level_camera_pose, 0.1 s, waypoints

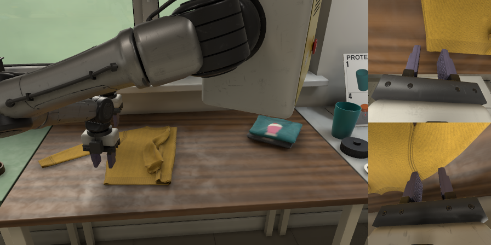R -279 511 994, 0 100 0, -100 0 4, 34. L -243 517 746, 0 100 0, 100 0 -10, 35. Base. Camera 584, 0 46 89, 100 1 0
R430628499500600500400500504034 L439629436500600500600500490035 B500500500

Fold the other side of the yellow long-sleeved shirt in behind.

R426634498500600500400500504034 L440634435500600500600500496035
